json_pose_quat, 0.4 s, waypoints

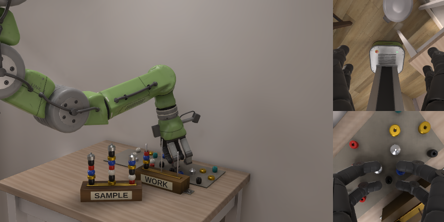R 338 -606 852, 3 -24 -97, -99 -13 0, 22, tips 18 -19 131, 18 19 130, -18 19 130, -18 -19 131. L 459 -10 987, 0 0 -100, 0 -100 0, 126, tips 18 74 147, 18 -74 147, -18 -74 147, -18 74 147. Base. Camera -658 -377 1253, 96 -18 -23, -18 -98 3
{"right": {"position": [0.338, -0.606, 0.852], "rotation": [0.083, 0.746, -0.655, 0.090], "gripper": 0.022, "thumb": [0.018, -0.019, 0.131], "index": [0.018, 0.019, 0.130], "middle": [-0.018, 0.019, 0.130], "ring": [-0.018, -0.019, 0.131]}, "left": {"position": [0.459, -0.010, 0.987], "rotation": [0.001, -1.000, 0.000, 0.001], "gripper": 0.126, "thumb": [0.018, 0.074, 0.147], "index": [0.018, -0.074, 0.147], "middle": [-0.018, -0.074, 0.147], "ring": [-0.018, 0.074, 0.147]}, "base": [0.000, 0.000, 0.000]}

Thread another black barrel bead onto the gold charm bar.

{"right": {"position": [0.337, -0.606, 0.836], "gripper": 0.021, "thumb": [0.018, -0.017, 0.131], "index": [0.018, 0.018, 0.130], "middle": [-0.018, 0.018, 0.130], "ring": [-0.018, -0.017, 0.131]}}
